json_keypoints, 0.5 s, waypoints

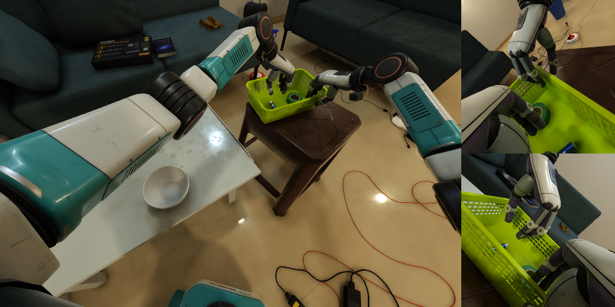R 762 -164 190, 14 17 -97, 64 73 23, 24, tips 15 28 122, 21 68 123, 4 66 123, -12 64 120, -27 67 108. L 763 -34 200, 0 0 -100, -44 90 0, 30, tips 14 -25 122, 21 -70 123, 4 -70 123, -12 -71 120, -28 -72 107. Camera 210 15 594, 53 12 -84, 22 -97 0
{"right": {"points": [744.5, -185.2, 306.9, 747.6, -180.4, 185.0, 775.8, -148.3, 194.9], "thumb": [15.3, 27.9, 121.7], "index": [21.2, 67.6, 122.9], "middle": [4.1, 65.8, 122.8], "ring": [-12.4, 64.0, 119.8], "little": [-27.4, 66.6, 107.7]}, "left": {"points": [763.4, -33.2, 320.2, 752.2, -11.0, 200.1, 774.2, -56.4, 200.3], "thumb": [14.5, -24.6, 122.1], "index": [20.9, -69.9, 123.1], "middle": [4.1, -70.0, 122.8], "ring": [-12.4, -70.8, 119.7], "little": [-27.6, -72.5, 107.4]}}

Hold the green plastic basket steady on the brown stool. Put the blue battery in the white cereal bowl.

{"right": {"points": [746.6, -182.1, 301.9, 754.7, -171.9, 181.8, 773.0, -150.9, 188.2], "thumb": [15.4, 35.1, 121.8], "index": [21.2, 59.9, 122.0], "middle": [4.1, 56.3, 122.8], "ring": [-12.4, 52.5, 119.9], "little": [-27.5, 58.6, 107.7]}, "left": {"points": [765.6, -30.4, 276.0, 754.5, -8.4, 156.0, 776.6, -53.6, 156.1], "thumb": [14.6, -24.4, 122.1], "index": [20.7, -70.4, 123.4], "middle": [4.1, -70.6, 123.3], "ring": [-12.5, -70.7, 119.8], "little": [-27.6, -72.7, 107.4]}}
